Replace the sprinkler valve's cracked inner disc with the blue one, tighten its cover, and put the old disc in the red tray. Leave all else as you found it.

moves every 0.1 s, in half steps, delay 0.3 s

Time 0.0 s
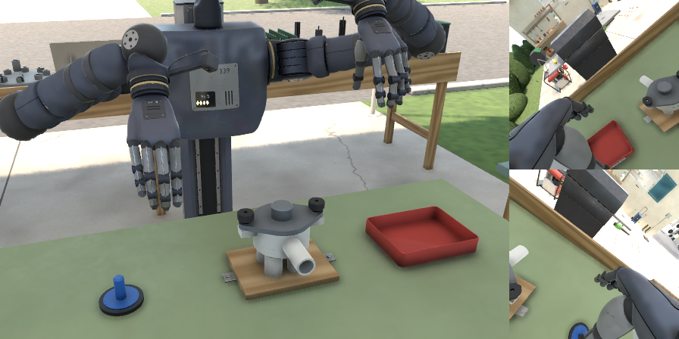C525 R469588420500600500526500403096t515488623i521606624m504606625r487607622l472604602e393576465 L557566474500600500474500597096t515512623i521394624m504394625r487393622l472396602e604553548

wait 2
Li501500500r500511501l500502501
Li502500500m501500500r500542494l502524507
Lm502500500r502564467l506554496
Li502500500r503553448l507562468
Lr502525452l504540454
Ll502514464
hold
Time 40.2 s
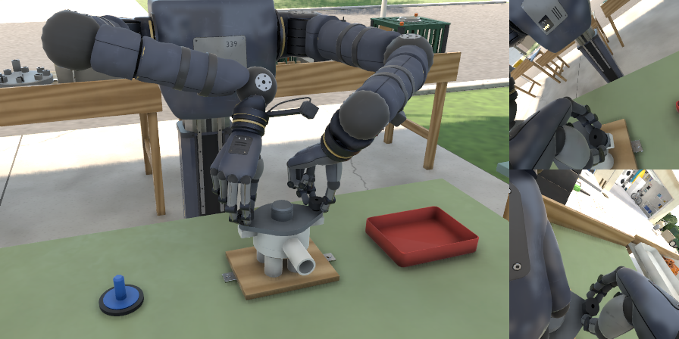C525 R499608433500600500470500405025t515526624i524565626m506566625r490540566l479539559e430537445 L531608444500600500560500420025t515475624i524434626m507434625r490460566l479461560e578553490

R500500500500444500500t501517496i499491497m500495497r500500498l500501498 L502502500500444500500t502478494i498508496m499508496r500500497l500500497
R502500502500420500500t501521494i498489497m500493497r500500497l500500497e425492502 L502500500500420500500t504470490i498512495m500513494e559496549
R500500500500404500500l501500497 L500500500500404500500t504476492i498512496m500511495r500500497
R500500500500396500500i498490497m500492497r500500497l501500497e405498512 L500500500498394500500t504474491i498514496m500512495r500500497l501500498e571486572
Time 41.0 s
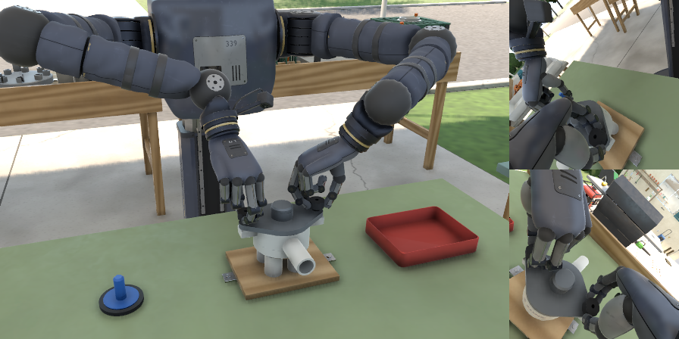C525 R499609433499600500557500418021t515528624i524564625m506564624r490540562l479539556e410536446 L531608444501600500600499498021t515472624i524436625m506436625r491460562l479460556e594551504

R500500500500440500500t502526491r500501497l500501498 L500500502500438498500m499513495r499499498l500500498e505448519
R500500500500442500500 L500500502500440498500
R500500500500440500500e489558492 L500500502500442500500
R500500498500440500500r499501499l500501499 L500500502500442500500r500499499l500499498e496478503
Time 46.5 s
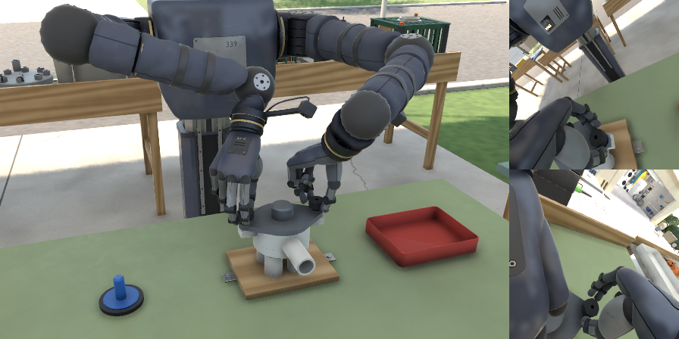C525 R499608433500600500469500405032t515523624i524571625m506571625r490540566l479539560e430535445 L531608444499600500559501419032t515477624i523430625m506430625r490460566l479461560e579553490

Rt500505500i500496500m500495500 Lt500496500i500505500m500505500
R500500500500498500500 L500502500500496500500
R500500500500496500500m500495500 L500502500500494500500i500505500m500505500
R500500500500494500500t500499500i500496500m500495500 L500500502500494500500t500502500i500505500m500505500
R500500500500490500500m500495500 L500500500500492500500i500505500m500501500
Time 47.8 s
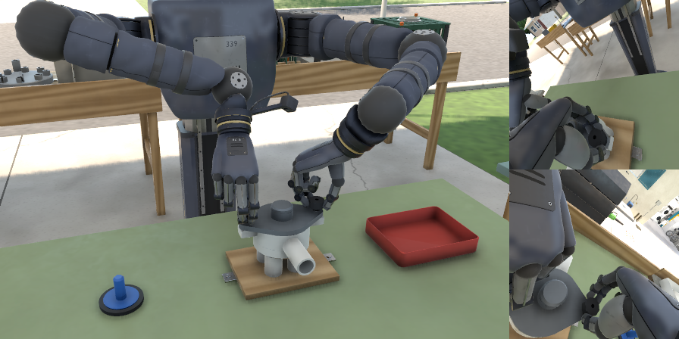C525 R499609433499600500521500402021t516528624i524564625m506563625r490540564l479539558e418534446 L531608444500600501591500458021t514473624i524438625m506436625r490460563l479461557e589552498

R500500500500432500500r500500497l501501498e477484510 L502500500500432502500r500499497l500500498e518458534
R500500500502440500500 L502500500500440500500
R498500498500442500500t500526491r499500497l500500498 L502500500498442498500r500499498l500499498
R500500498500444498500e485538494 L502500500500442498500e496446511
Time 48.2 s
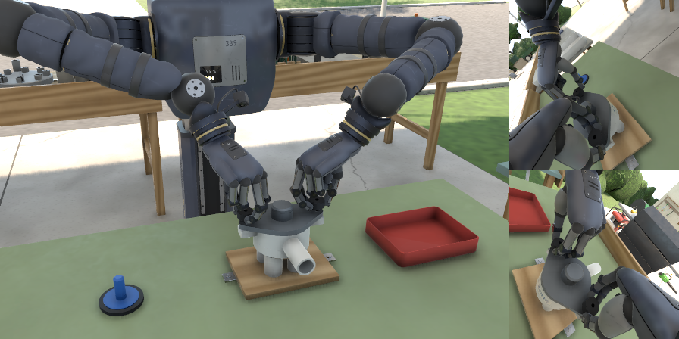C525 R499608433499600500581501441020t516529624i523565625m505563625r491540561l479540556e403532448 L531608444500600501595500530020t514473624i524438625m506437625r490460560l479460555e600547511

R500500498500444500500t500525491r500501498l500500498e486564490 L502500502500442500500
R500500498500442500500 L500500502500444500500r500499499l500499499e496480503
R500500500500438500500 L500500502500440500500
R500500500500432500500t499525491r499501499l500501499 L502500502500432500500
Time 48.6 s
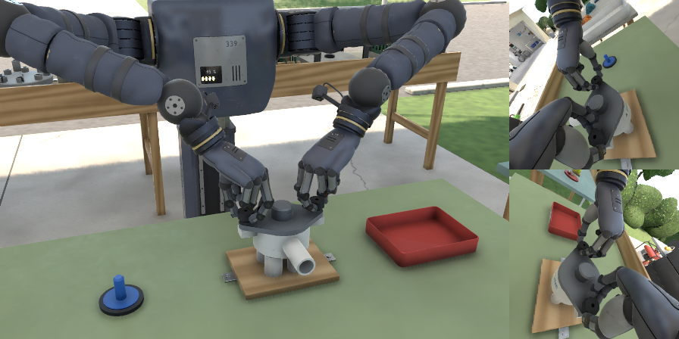C525 R499608433500600500598500481020t516529624i523565625m505563625r490540558l479540553e400534449 L531608444500600500573500569020t515472624i524437625m506436625r490459558l478459552e601536515

R500500500500428500500 L502500502500430498500r499499499
R500500500498420500500e554530485 L500500500500420498500
R500500500498406502500r500502499l500501499 L500500500502404500500
R500500500500396502500e595518486 L500500502502396500500e442500432
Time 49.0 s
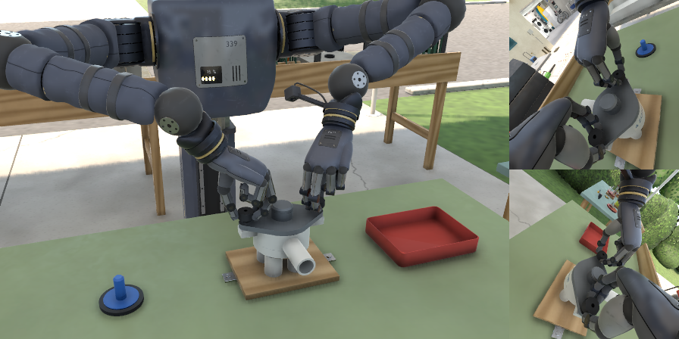C525 R499608433500600500596500527020t516529624i523565625m505563625r490541557l479541552e402547447 L531608444499600500534500594020t515472624i524437625m506436625r490458557l478458551e599533514

R500500500500392502500 L500502502500394498500
R500500500500400502500e599502498 L500500502500402498500e428502435
R500500500500418502500 L500500502502418498500
R500498502498444502500 L498498502502444498500
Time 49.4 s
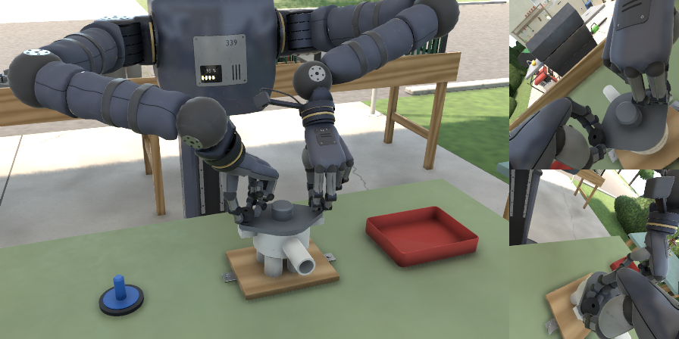C525 R499608433500600500558500582020t514529624i523565625m505564625r490543556l478542551e417553444 L531608444499600500467499594020t515472624i524437625m506436625r490458556l478458551e591534504

R500496502498474502500 L498498502502474498500
R498494500 L498494502t502477492i498512496m499513494r500499499l500500499
R498492500 L498492502t502481494i498510497m499511495
Lt502479493i498511496m499512495
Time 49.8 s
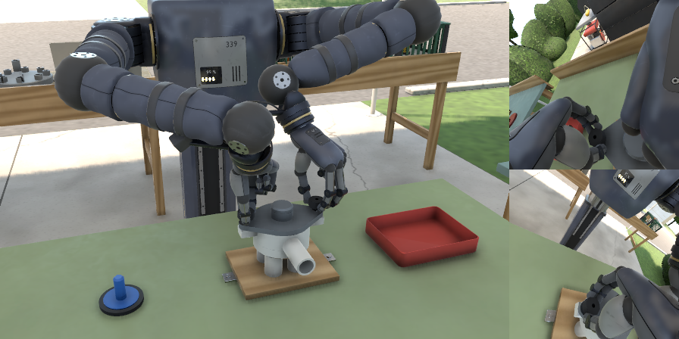C525 R499608433501600501501499600020t514529624i523565625m505564625r490543556l478542551e434553444 L531608444500600500419500559020t516472624i524437625m506437625r490458556l478458551e580535493

L500496502t502478493i498512496
Lt502475491i498514495m500514494
Lt502474491
Lt500481494i498511497m501511496
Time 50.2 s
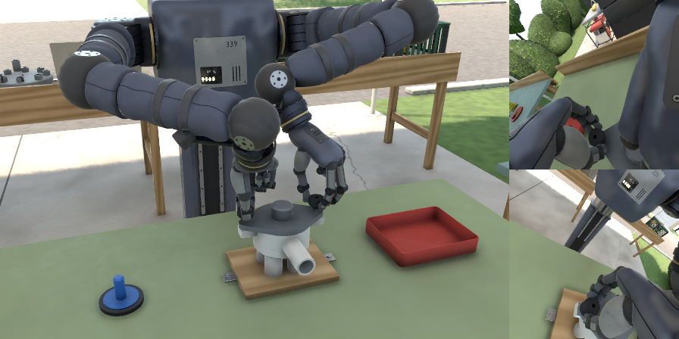C525 R499607433500600500498500600020t513529624i523565625m505564625r490543556l478542551e435553444 L531607444500600500417500556020t516472624i524437625m505437625r490457555l478458550e579535493

R500488502 L500490500t501478493i497512496m500512495
R500470502 L500472500
R493458507500506500500e486474498 L507458505500506500500
R481454517500516500500 L520454511500514500500
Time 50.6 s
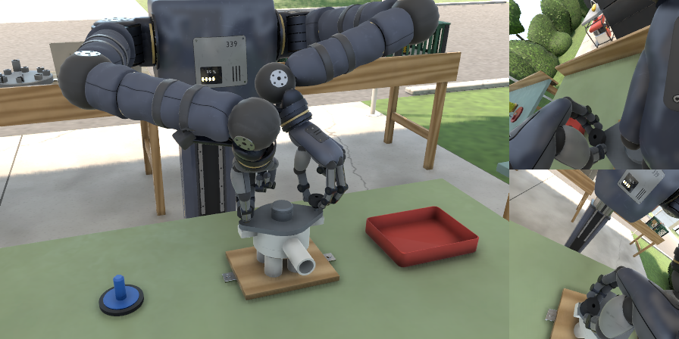C525 R499607433500600500498500600020t513529624i523565625m505564625r490543556l478542551e435553444 L531607444500600500418500557020t516472624i525437625m506437625r490457555l478458550e579535493

R472470525500526500500t503525491m500486494 L529474514500524500500
R468500526500532500500 L531508515500530500500e547500541
R469524523500536500500 L531534515500534500500e547512541
R473536521500536500500 L528546512500534500500e547524539
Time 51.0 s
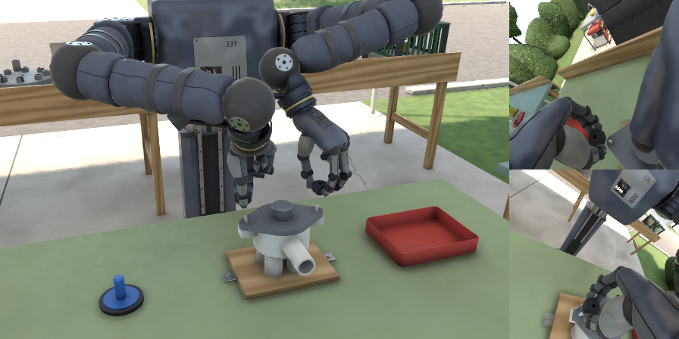C525 R497599435500600500504500600020t513529624i523565625m505564625r490543556l478542551e430548443 L533599445500600500421500561020t516472624i524437625m506437625r490457555l478458550e582531496

R475540520502536500500 L524550512500534500500e540526536
R477542520502536500500 L525550514500536500500t501476492m500513494
R477544520500536500500 L525550514500536500500
R477544518500536500500 L524550512500534500500t501475491i498513496
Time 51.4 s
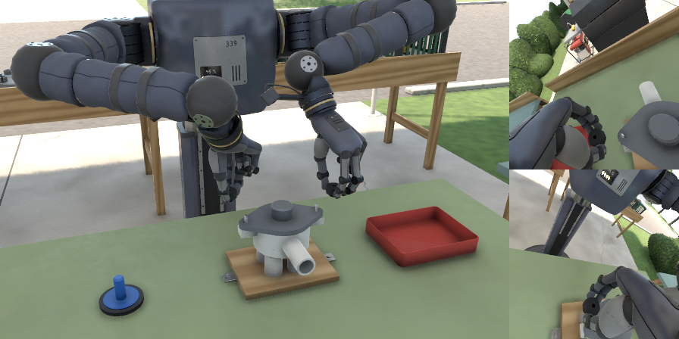C525 R490603440500600499529501596020t514529624i523565625m506564625r490543556l478542551e415550444 L540605448500600500438500578020t516472624i524437625m506437625r490457555l478458550e592533505

R477546518500536500500e442514518 L524550512500534502500
R477544518500536498500e444510519 L524550510500534502500t501474490m500514493
R477544520500536498500e450506518 L524552512500534500500
R475544520500536500500e453510520 L524554512498532500500e523526539
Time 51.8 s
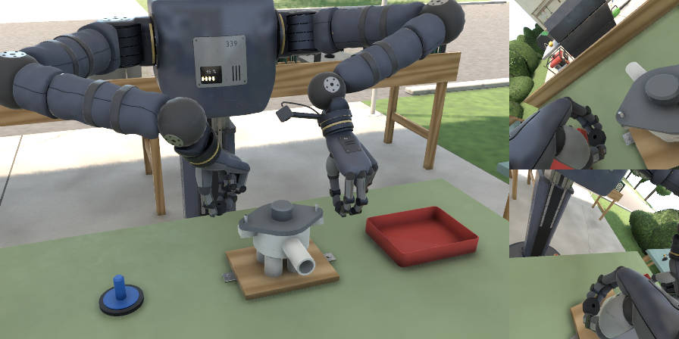C525 R485612445499600500555500584020t514529624i523565625m506564625r490543556l478542551e402554446 L545616451500600500461500592020t515472624i524437625m506437625r490457555l478458550e600539514

R477542518500534500500 L520552509498526500500m499514494
R479544518500534500500 L511548504500516500500
R480550515500528500500 L502544502500506500500
R487550510500516498500 L500534500
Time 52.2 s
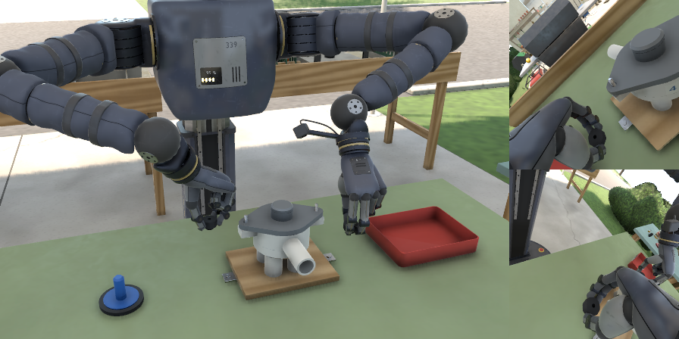C525 R480622449500600500576500565020t514529624i523565625m506564625r490543556l478542551e390556451 L550628453500600500486500599020t515472624i524438625m507437625r490457555l478458550e606545522

R495546505500508500500 L500520500
R498536500 L500508500
R500522500
hold
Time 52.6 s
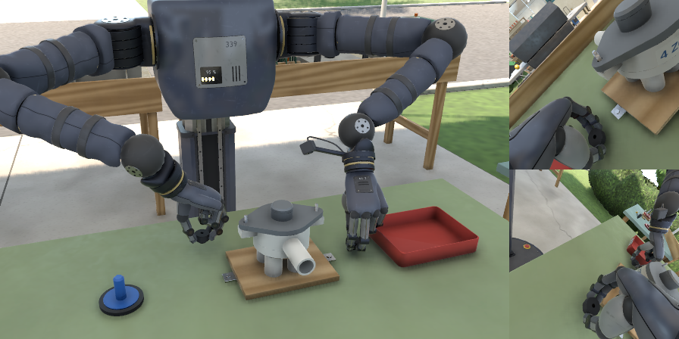C525 R476633452500600500587500549020t514529624i523565625m506564625r490543556l478542551e384560454 L552637454500600500494500600020t515472624i524438625m506436625r490457555l478458550e607550523

Rt504525491i498487496
hold
hold
Rt501513496i499494498m500493497 Lt501486496i498507498m500508497
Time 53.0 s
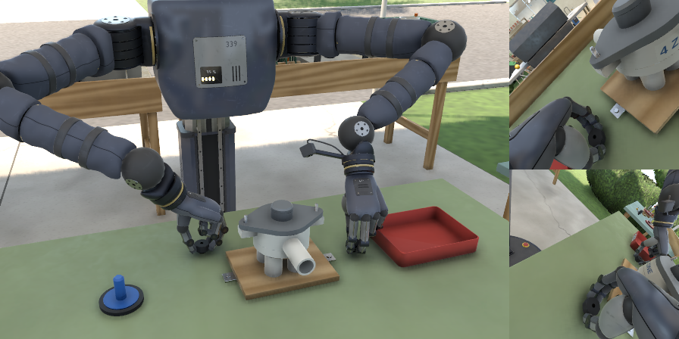C525 R476638452500600500588500548020t514529624i523564625m506564625r490543556l478542551e384563454 L552638454500600500494500600020t514472624i524438625m506436625r490457555l478458550e607551522

Rt499500500i500499500m500500501 L500500500t499500500i500501500m500501500
Rt499499500i500502500m500502500 Lt500501500i500498500m500499500
Rt499498500i500503500m500503500 Lt500502500i500497500m500497500
Rt500497500i500504500m500504500 Lt500503500i500496500m500496500
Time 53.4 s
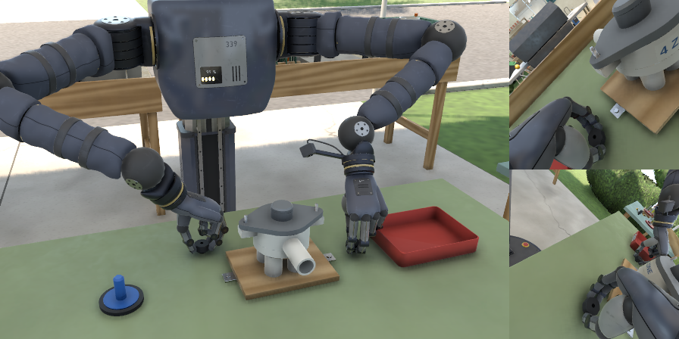C525 R476638452500600500588500548020t515529624i523565625m506564625r490543556l478542551e384563454 L552638454500600500494500600020t514472624i524438625m506436625r490457555l478458550e607551522

R500496500t500494500i500506500m500507500r500499502l500499501e504492497 L500498500t500507500i500490500m500492500r500501502l500501501
R500478500r500496504l501497503e500482498 L500480500t501515500i500483500m500484500r500502506l501502505
R498458498500502500500t501497500i500503500r500499505l500499504 L500460500500502500500t501512501i499485500r500501504l501501504e509490519
R490444487500508500500m501501500r500499503l501498504 L498440498500504500500r500503504l501502504
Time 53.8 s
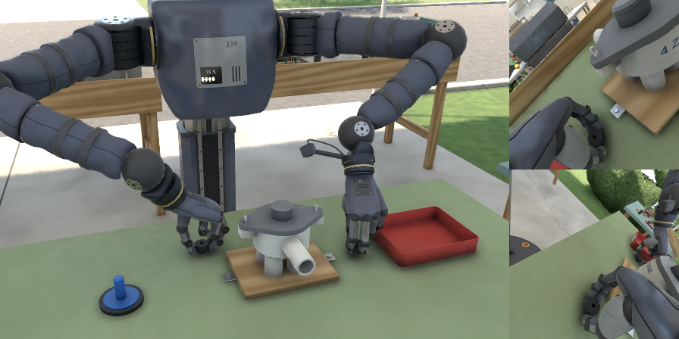C525 R476638452500600500588500548026t514526624i523568625m506567625r490543556l478542551e384563454 L552638454500600500494500600026t514475624i524435626m506433625r490457555l478458550e607551522

R480442475500516500500r500501505l500499506 L491426497500508500500r500501505l501501504
R465462459500528500500 L481416493500520500500
R455484447500536500500 L472414488500532500500l500499503
R452494443500538500500r500500502 L465416485500536500500r500500502l500500502e490444500
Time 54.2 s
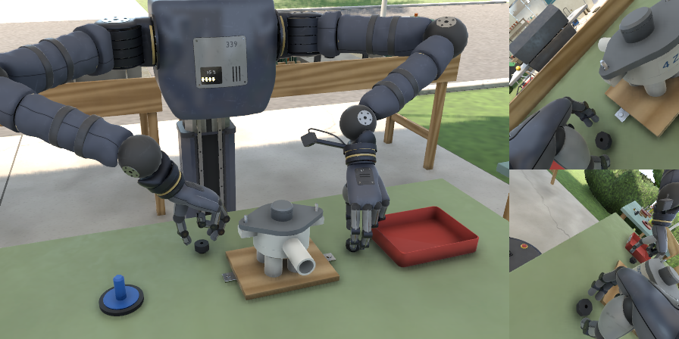C525 R475630451500600500589500545036t515521624i524572625m506573625r490541560l478540554e382558455 L552630454500600500495500600056t515489625i524418626m506418625r490459560l478460555e608548525

R452496443500538500500l501500501 L461424484500536500500e487448492
R452496443500538500500 L454440481500536500500e480458479
R454496443500538500500r500499501 L445456477500536502500r500500501
R454494443500538500500 L432472471502536502500
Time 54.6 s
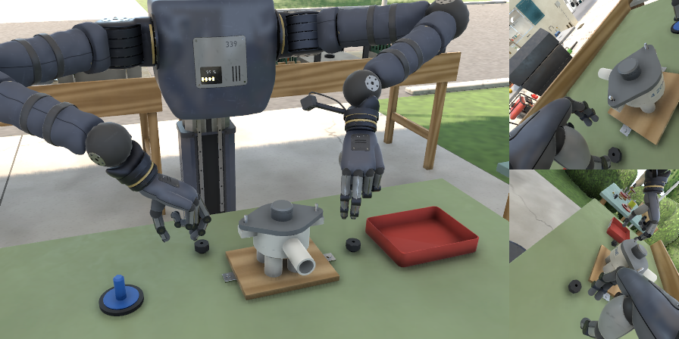C525 R466625440500600500598500522036t515521624i524572625m506573625r490541564l478539559e373555461 L546612452500600500516500599057t515489625i524418626m506418625r490460565l478461559e607537527

R454494443498538500500 L423486466500536500500
R452496441498538500500 L420496467500536500500
R455496447500534500500e486490514 L420498469500534500500e455498438
R465494457500528500500 L437500476500526500500e462498452
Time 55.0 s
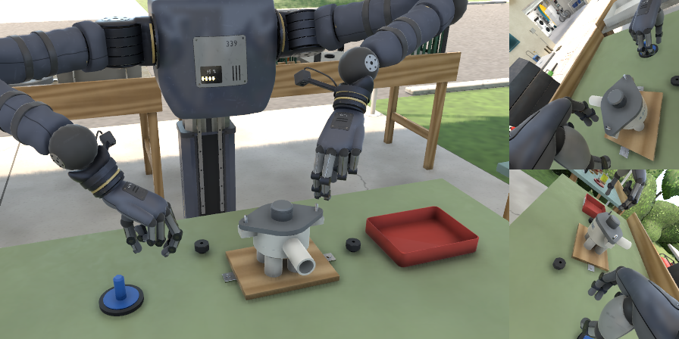C525 R456624428500600501600500493036t515521624i524572625m506573625r490540566l479539560e367554467 L534601447500600500542500591057t515489625i524418626m506417625r490460566l478461559e602530520

R477496471500520500500 L459500482498518500500
R488498488 L481500493498510502500
R498500498
hold
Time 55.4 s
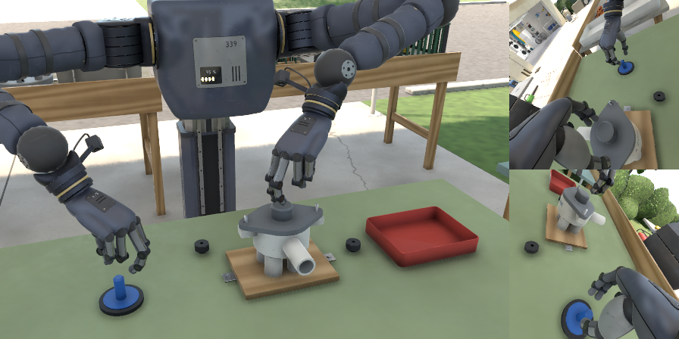C525 R446623416500600500595500467036t515521624i524572625m506573625r490540566l479539560e364552470 L517601440501600501563499578057t515489625i524418626m506417625r490460566l478461559e592530507

L500500500
R500500500
hold
R502506500500502500500t500505500i500496500m500495500 L502506500t500496500i500505500m500505500
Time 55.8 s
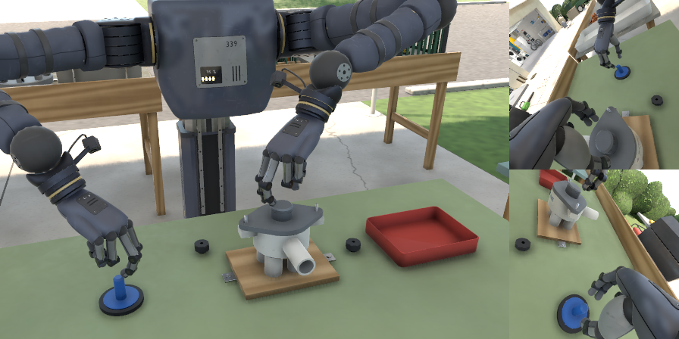C525 R445623414500600500593500464036t515521624i524572625m506573625r490540566l479539560e364552470 L515601439500600500567500575057t515489625i524418626m506417625r490460566l478461559e591531505

R504516499 L502516500
R504526499i500496500m500495500 L502526500i500505500m500505500
R502532500t500504500i500496500m500495500 L500532500t500496500i500505500m500505500
R500530500t500504500i500496500m500495500 L500530500t500496500i500506500m500505500
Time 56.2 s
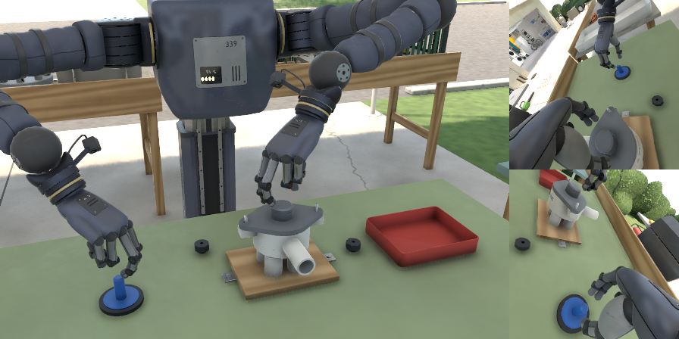C525 R445623414500600500593500463035t515522624i524572625m506572625r490540566l479539560e364553470 L515601439500600500566500575056t515489625i524418626m506418625r490460566l478461559e591531505

R500524500t500504500i500496500m500495500 L500522500t500496500i500506500m500505500
R502512500t500504500i500496500m500495500 L500514500t500495500i500506500m500505500
R500504502t500504500i500496500m500495500 Lt500495500i500506500m500505500
Rt500504500i500496500m500495500 Lt500495500i500506500m500505500
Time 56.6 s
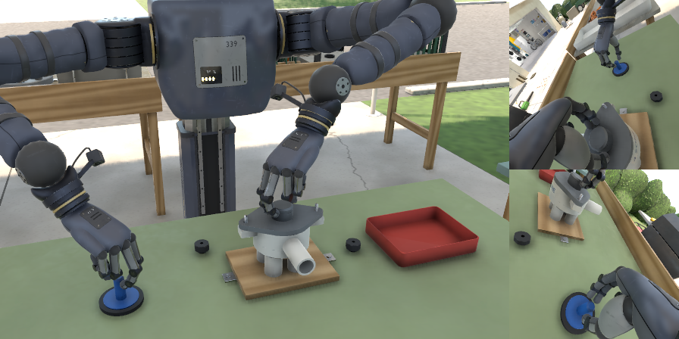C525 R445630414500600501593500463023t515528624i524566625m506565625r490540566l479539560e365555469 L515607439500600500566500575044t515484625i523425626m506425625r490460566l478461559e591534504

R500500500t500504500i500496500m500495500 L500500502t500498500i500502500m500501500
Rt500499500i500496500m500499500 Lt501490498i499505499m500504499r500500499l501499499
Ri500496500m500500499 Lt501481495i499509497m500507497r500500497l501499498
R500492500t500505499i500499500m500497499 L500492500t502475493i499512496m499511496l501500497
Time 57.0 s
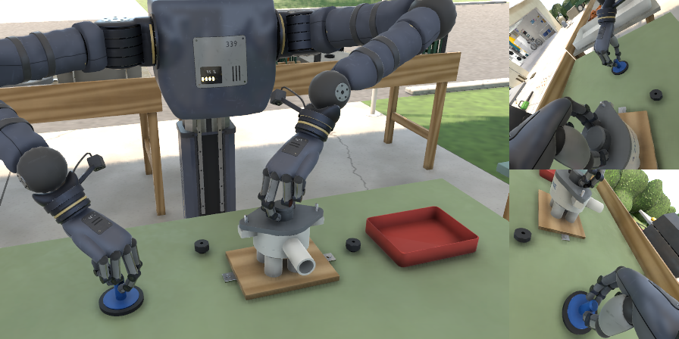C525 R446631414500600500593500463014t515532624i524561625m507560626r490540566l479539560e365555469 L515609439500600500566500575035t515480625i524431626m506430626r490460566l478461559e591535503

R500476500t501515496i499497498m499493497r500500498l500501498 L500476500r500500497l501500497e496482503
R505456503498498500500t502520494i499495498m499491497r500500497l501500497 L500460500t502476494i498514497m500512496r500500497
R512438510500496500500i499493497m499491496 L498450502r500500497l500500498
R525430518500494500500t501516495r500500497l501500497 L496444513m500512496r500500497l500500498
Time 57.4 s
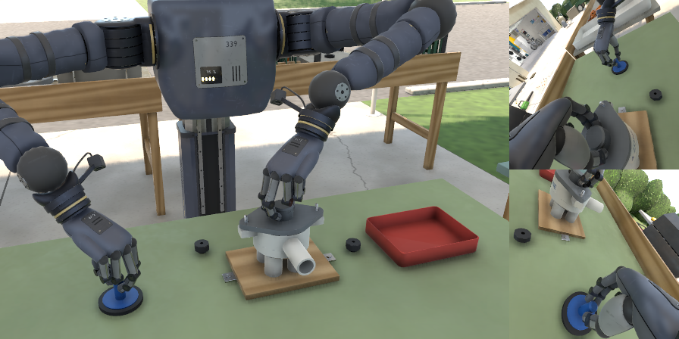C525 R446631414500600500593500463013t515530625i524558626m507558625r490540566l479539560e365555469 L515609439500600500566500575032t515478624i524431626m506430625r490460564l479461558e591535503

R543430525500492500500i498492497m500490496r500500497e509474492 L490444528
R552432532500490500500l500500497e516474485 L484454551i498513496r500499497l500499498
R556432535500488500500r500500497l500500498e519474483 L476472575
R557434537500486500500 L472502586
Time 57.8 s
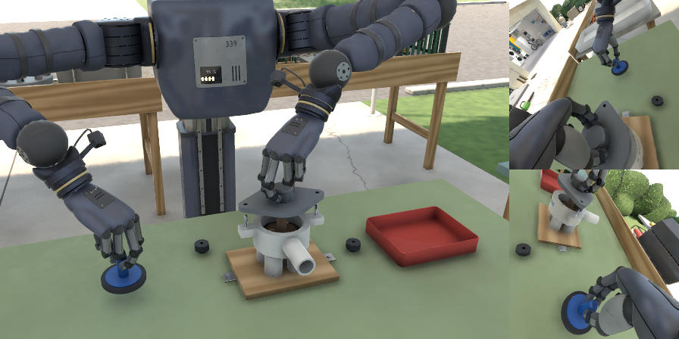C525 R449618416500600500594500466009t516534624i524559625m506558626r490540563l479539557e364552470 L514599440500600500566500575032t515478625i524432626m506431625r490460561l479461555e591530506

R554434536500488500500r500501497l500501498 L473538581r500499498l500499498
R547444529502490500500 L477564569e498518490
R533462519502492500500 L481580556502500500500
R520478511i499493498r499501499l500501499 L482586550t503475493r499499499l500499499
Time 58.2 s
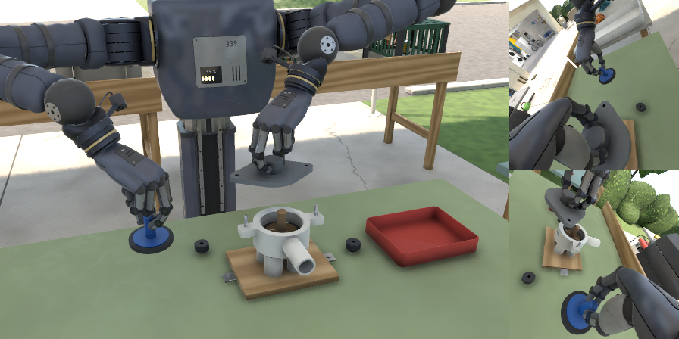C525 R460604423500600500597500474009t516534624i523559625m507557626r491540559l479539554e368546466 L510593454500600500566500575031t515478625i524432626m506431625r490459558l479460553e593524511

R507492505500498500500 L481590548
L485588543
Rr500501499l500501499 L488582536
L490572528e494568487
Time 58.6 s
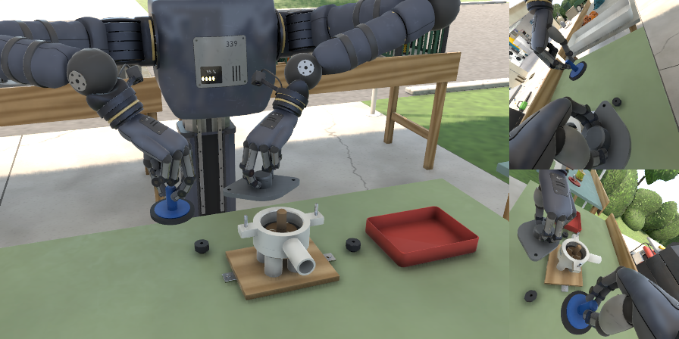C525 R468595428500600500598500480009t516534624i523559625m507557626r490541557l479540552e372543463 L505610468500600500566500575031t515478625i524432626m506431625r490458556l478459551e594532507

L495558517
L499542506
L500532502
L500520500
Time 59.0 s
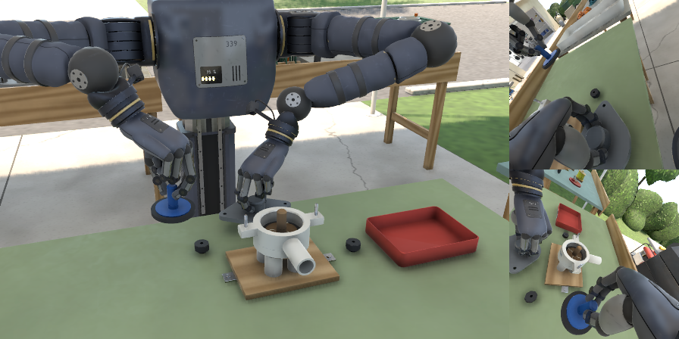C525 R468595428500600500598500480009t516534624i524559625m507557626r490542556l478542551e372543463 L502628476500600501566500575031t515478625i524432626m506431625r490458556l478458551e594550503

L500508500
hold
hold
Lt501487497i499507498m500506498
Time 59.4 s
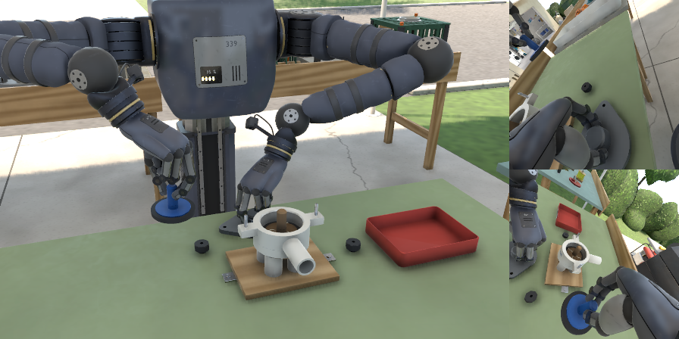C525 R468595428500600500598500480009t516534624i524559625m507557626r490542556l478542551e372543463 L502636477500600500566500575031t515478625i524432626m506432625r490458556l478458551e593557503

L502500500t499500500i500501500m500501500
Lt500501500i500498500m500499500
Lt500502500i500497500m500497500
Rt500515495m499490495r500501499 Lt500503500i500496500m500496500
L500498500t500505500i500492500m500493500r500501502l500501501
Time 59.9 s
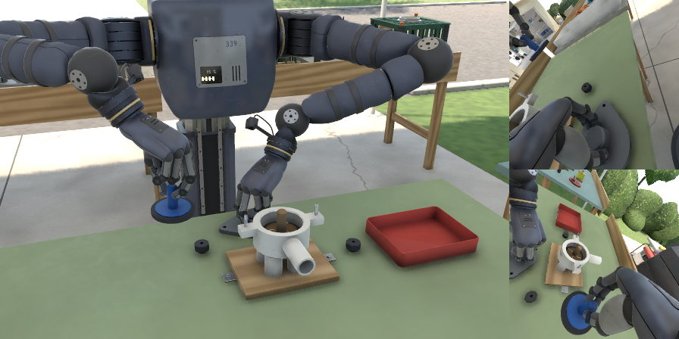C525 R468595428500600500598500480009t516534624i524559625m507557626r490542556l478542551e372543463 L502635477500600500566500575034t515480625i524432626m506431625r490458556l478458551e593557503

L500482500t500503500i499494500m500495500r501503503l501503503
L500464500t500501500r500501506l500501504
Re500500500 L501448496t500499500l501502504e502450502
L504436489r500500503l501501506e501434504
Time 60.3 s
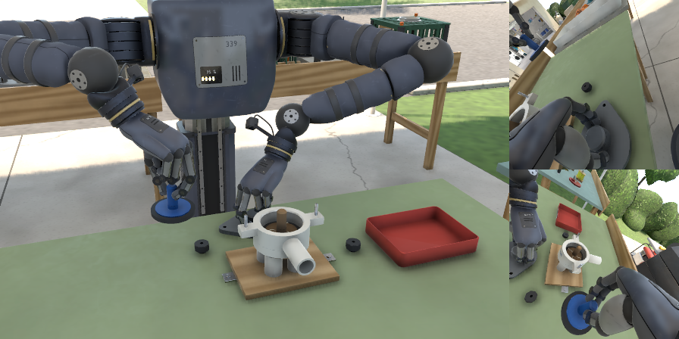C525 R468595428500600500598500480009t516534624i524559625m506557626r490543556l478542551e372543463 L502635477500600501566500575044t515484625i524425626m506425625r490459557l478459551e593557503

L509432470t500499500r500500502
L516434451r500500502
L522436436r500500502
L525438429r500500502
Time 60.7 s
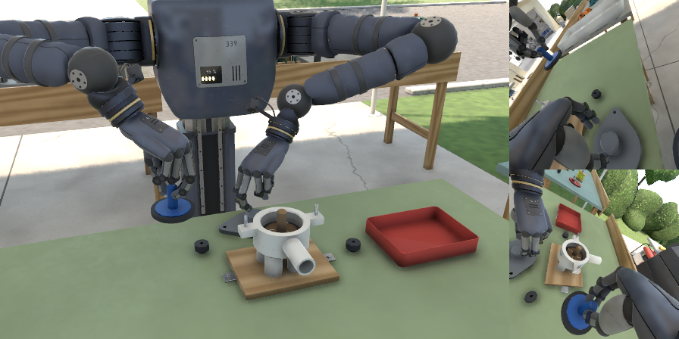C525 R468594428500600500598500480009t516534624i524559625m506557626r490543556l478542551e372543463 L503623475500600500566500575045t515484625i523423626m506424625r490460562l479461557e594547504

L526444425r500500502
L526452421e484454503
L527466419
L527480421
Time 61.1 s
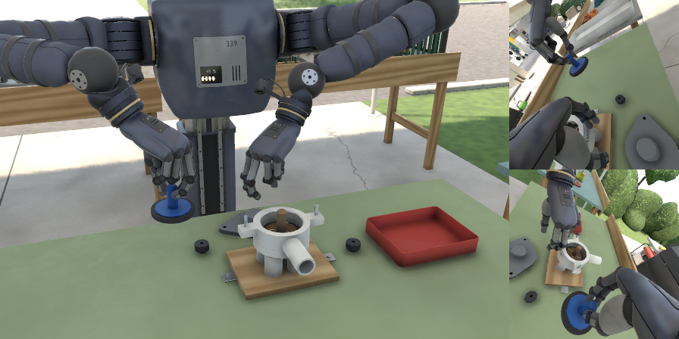C525 R468595428500600500598500480009t516534624i524559625m506557626r490543556l478542551e372542463 L508609460500600500566500575045t515483625i523423626m506424625r490460565l479461559e593532507

L522498438
L516508459
L509506480
hold
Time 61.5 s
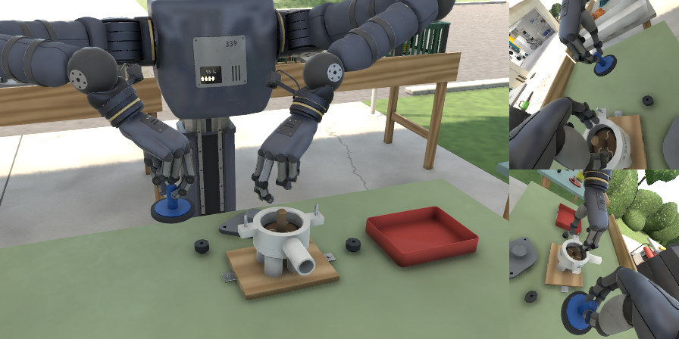C525 R468595428500600500598500480009t516534624i524559625m506557626r490543556l478542551e372543463 L513603443500600501566500575045t515483625i523423626m506424625r490460566l479461559e590526506

L500500500
hold
L500504500500498500500t500495500i500505500m500504500
Rt499515495m499490495 L500512502500486500500t500494500i500506500m500505500
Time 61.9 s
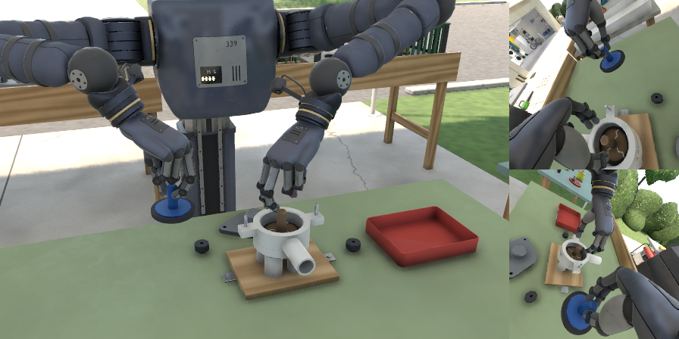C525 R468595428500600500598500480009t516534624i524559625m506557626r490543556l478542551e372543463 L515604439500600501566500575045t515483625i523423626m506424625r490460566l479461559e590529504

L498522502500474500500i500506500m500505500e485482492
L498530500500476500500t500495500i500506500m500505500
L498532500500484500500t500495500i500506500m500505500
L500528500t500495500i500506500m500505500
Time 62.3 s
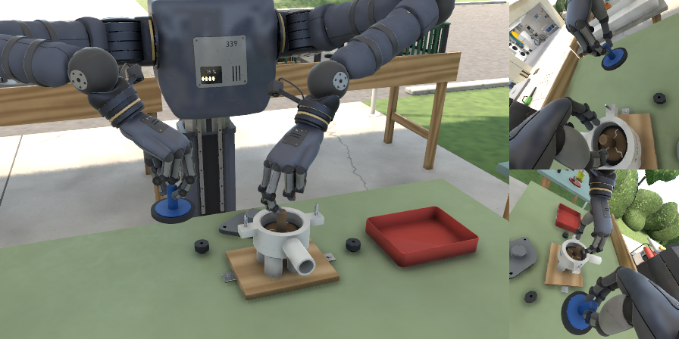C525 R468595428500600500598500480009t515534624i524559625m506557626r490543556l478542551e372543463 L515606439500600501561500580036t515479625i523428626m506427625r490460566l479461559e589528504

L502520500t500495500i500506500m500505500
L500510502t500494500i500506500m500505500
Lt500495500i500506500m500505500
Lt500495500i500506500m500505500
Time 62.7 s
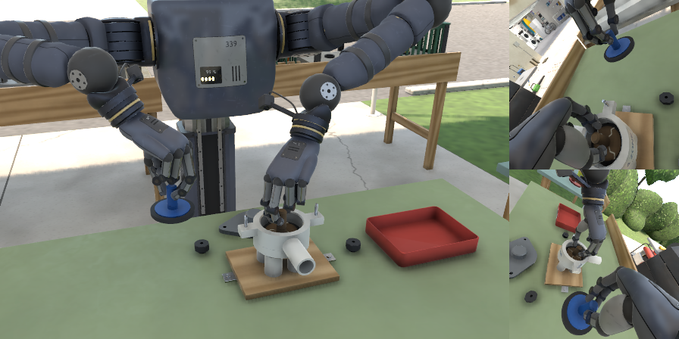C525 R468595428500600500598500480009t515534624i524559625m505557625r490543556l478542551e372543463 L515612439500600501552500585025t515474625i523435626m506433625r490460566l479461559e587529501

Lt500494500i500506500m500505500
L502500500t500494500i500507500m500505500
Lt500495499i500504499m500502499
Rt499514496i499494498 Lt501487495i499506497m500505497r500500498l500499499
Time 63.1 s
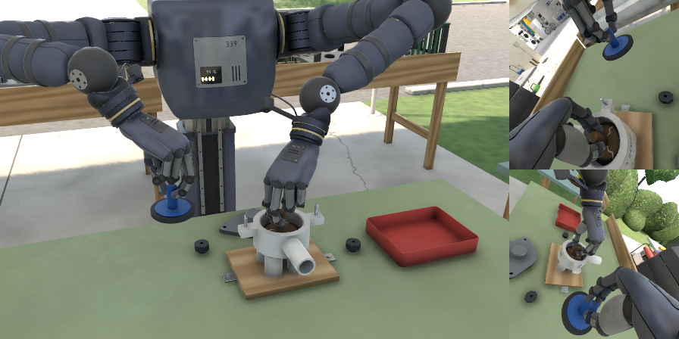C525 R468595428500600500598500480009t515534624i524559625m505557625r490543556l478542551e372543463 L514613439500600501552500585013t515468625i524441626m506439626r490460566l479461559e587530501

L500498500t502479492i498509495m500509495r500500497l501500497
L500482500t502477491i497510495m500510495
R504498501 L500462500i497511496m499512495r500500497l501500497
R519498505 L502444502r500500497l501500497e501464516
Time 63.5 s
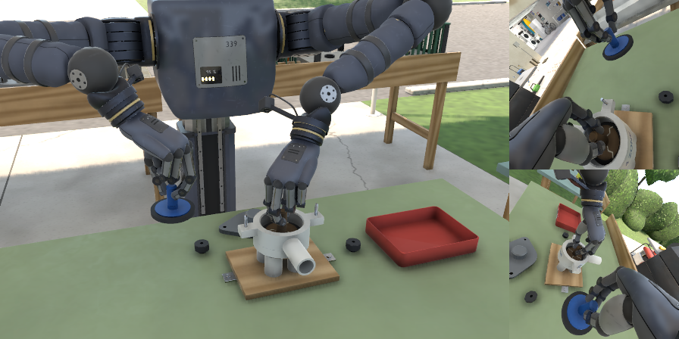C525 R468595428500600500598500480009t515533625i524559625m505557625r490543556l478542551e372543463 L515613439500600501552500585009t515466625i524444626m506440625r490460565l479461559e587530501

R540498510 L507434503e504460524
R567500515 L530436509r500500497l500500498e521470539
R588500520t500515495m500490495e566478459 L558448519500500500500e540484556
R601500524e578476457 L581468525r500499497l500499498e554500568
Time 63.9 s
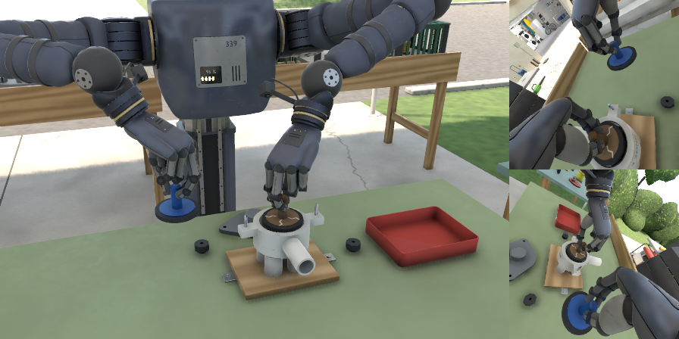C525 R471594429500600500598500480009t514533625i524558625m505557625r490543556l478542551e373542462 L515603439500600500552500585008t515465624i524444626m505441625r490460561l479461555e588526503

R604500526t500516495i499494498e585480460 L594490529e557516574
R603500524t501517494i499493498m500489494e590484465 L596510531e555528574
R597502523t501520493i498492497m500488493e590486471 L594524529r500499499l500499499e550536571
R586510520e583494476 L592534530e544540568
